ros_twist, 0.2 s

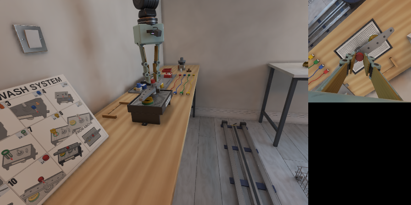R 677 -398 985, 0 0 -100, 72 69 0, 29. Base. Camera 426 307 1162, 31 -87 -39, -95 -30 -7

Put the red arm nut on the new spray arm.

twist: {linear: {x: 0.001, y: 0.002, z: -0.024}, angular: {x: 0.00, y: 0.00, z: 0.00}}
gripper: {position: 0.024}
cmd_vel: {linear: {x: 0.000, y: 0.000}, angular: {z: 0.00}}
